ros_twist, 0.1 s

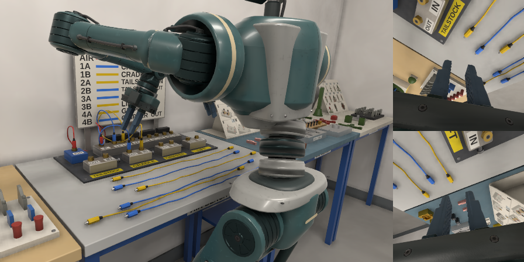R 425 -241 171, 0 -48 -88, 99 -14 8, 23. L 390 183 170, 5 45 -89, -93 -30 -20, 23. Base. Camera -397 653 408, 69 -68 -25, -69 -72 6

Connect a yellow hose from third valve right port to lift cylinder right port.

right_twist: {linear: {x: -0.071, y: -0.136, z: -0.085}, angular: {x: -0.56, y: 0.15, z: 0.14}}
right_gripper: {position: 0.023}
left_twist: {linear: {x: -0.010, y: 0.051, z: -0.083}, angular: {x: 0.54, y: 0.34, z: -0.27}}
left_gripper: {position: 0.023}
cmd_vel: {linear: {x: 0.000, y: 0.000}, angular: {z: 0.00}}
